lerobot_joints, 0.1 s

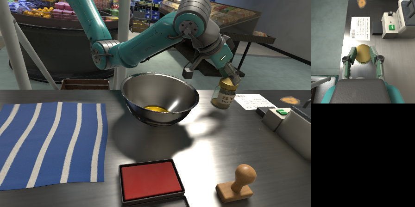R joints -31 44 83 42 -95 -45, 874 527 1018, -3 76 -64, 100 5 0, 41. Camera 1292 150 1213, -79 28 -54, 25 96 14
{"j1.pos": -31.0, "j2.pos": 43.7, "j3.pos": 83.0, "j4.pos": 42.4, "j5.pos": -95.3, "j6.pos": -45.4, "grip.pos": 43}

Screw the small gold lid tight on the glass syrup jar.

{"j1.pos": -31.6, "j2.pos": 42.7, "j3.pos": 82.0, "j4.pos": 40.4, "j5.pos": -94.6, "j6.pos": -45.6, "grip.pos": 40}
